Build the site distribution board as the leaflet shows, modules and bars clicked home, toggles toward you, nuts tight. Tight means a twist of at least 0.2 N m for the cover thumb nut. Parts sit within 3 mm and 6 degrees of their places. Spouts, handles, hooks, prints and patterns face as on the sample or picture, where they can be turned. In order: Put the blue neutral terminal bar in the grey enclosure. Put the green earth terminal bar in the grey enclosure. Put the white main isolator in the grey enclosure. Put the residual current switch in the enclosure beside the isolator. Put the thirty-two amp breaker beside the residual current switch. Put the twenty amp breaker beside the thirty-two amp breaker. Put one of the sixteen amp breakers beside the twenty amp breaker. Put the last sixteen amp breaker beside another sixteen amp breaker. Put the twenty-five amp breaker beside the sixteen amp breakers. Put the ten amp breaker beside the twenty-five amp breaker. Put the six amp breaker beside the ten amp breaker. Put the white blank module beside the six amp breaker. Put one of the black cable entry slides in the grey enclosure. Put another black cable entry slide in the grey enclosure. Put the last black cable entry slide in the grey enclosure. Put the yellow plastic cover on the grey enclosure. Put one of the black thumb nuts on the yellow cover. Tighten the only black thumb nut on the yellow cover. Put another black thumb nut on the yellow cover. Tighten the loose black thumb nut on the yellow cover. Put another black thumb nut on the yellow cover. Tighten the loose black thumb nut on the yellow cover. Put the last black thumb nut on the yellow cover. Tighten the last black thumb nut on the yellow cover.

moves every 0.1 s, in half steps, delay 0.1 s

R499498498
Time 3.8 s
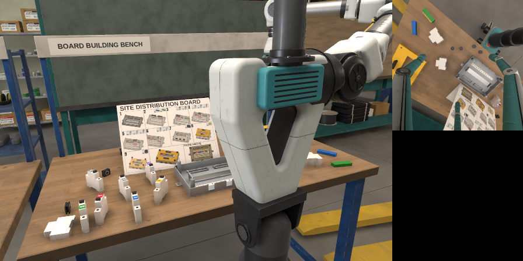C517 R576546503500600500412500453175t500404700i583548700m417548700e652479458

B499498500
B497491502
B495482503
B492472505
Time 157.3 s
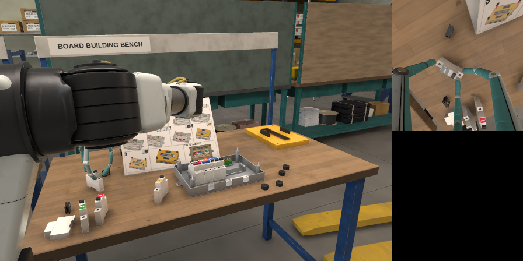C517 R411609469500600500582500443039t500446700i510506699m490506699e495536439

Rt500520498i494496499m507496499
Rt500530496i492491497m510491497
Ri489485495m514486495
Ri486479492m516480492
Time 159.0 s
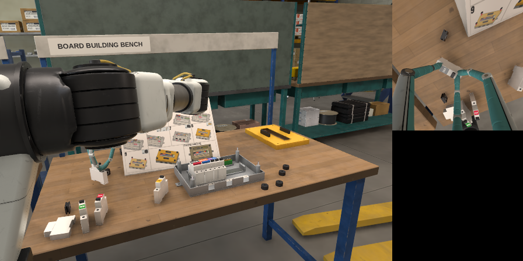C517 R420599471500600500579500439028t500449701i506501699m496501699e504531436

R655436519500522500500
R661438520500522500500
R661440520500522498500
R661440520500522498500e599470432
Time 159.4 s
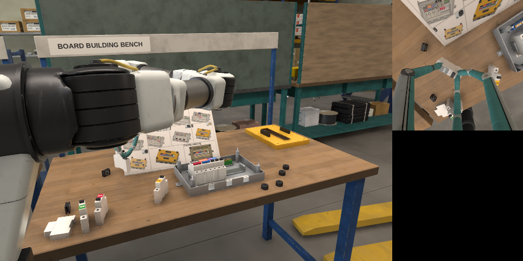C517 R444589474499600500572501430028t500449701i506501699m496501699e522527427

R661440520500522498500e591472430
R663440520498522500500e583470431
R663442518498522500500
R663446520500524500500
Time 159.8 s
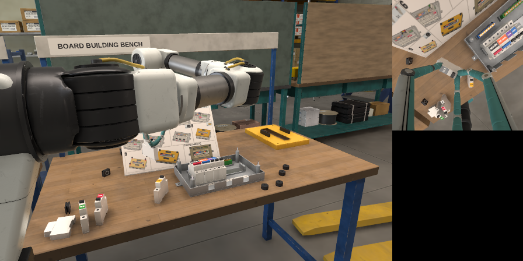C517 R469580478500600500563500422028t500449701i506501699m496501699e536522417

R665452518500524498500
R667458521500524498500
R667466521500522498500
R669472521500522498500
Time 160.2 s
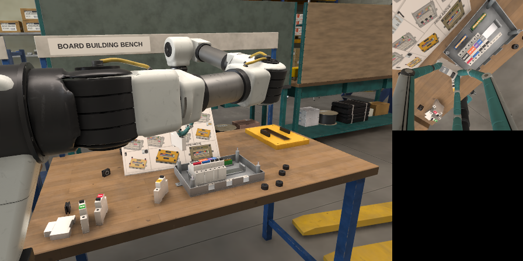C517 R496573481500600500552500415028t500449701i506501699m496501699e544520407

R667480519500522498500
R653498516500522498500
R633520515502520500500
R600560511502514498500
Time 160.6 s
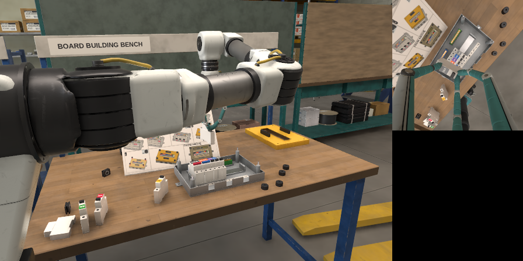C517 R521572485500600499542500409028t500449701i506501699m496501699e549519402

R566592505502510498500
R536616500
R514620498
R505600497
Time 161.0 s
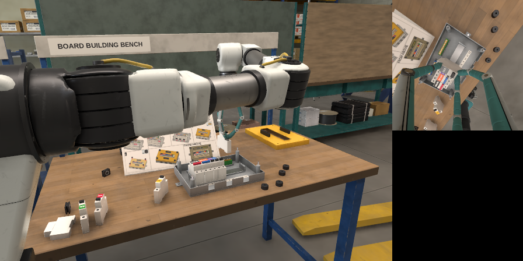C517 R532586486500600500537500407028t500449701i506501699m496501699e551522398

R499572496
R499540496
R499518496
hold
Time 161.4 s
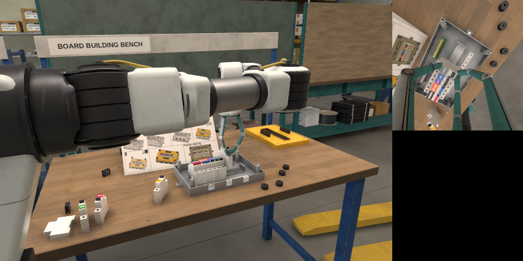C517 R533598486500600500537500407028t500449701i506501699m496501699e551523398

hold
hold
R497500495502502500500
R495506495504502503500
R493514493506504503500
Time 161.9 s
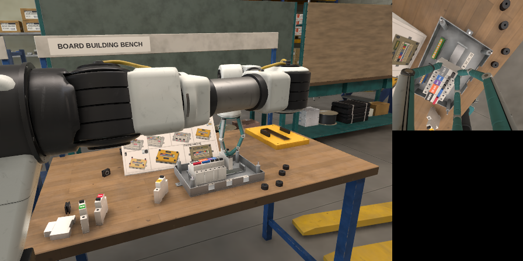C517 R533599486500600501536501407028t500449701i506501699m496501699e551523397

R493522493
R493524493
R491522494
R493520495
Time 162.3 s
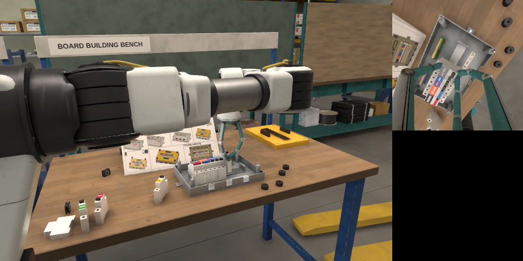C517 R532602486499600503535503406028t500449701i506501699m496501699e552523396

R493518495
R495514495
R496508497
hold
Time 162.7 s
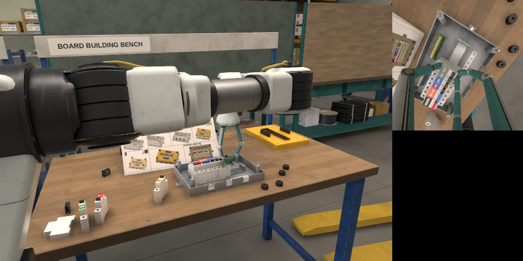C517 R531606486499600503535503406028t500449701i506501699m496501699e552524396

hold
hold
R499498496
R499502496
R499508496
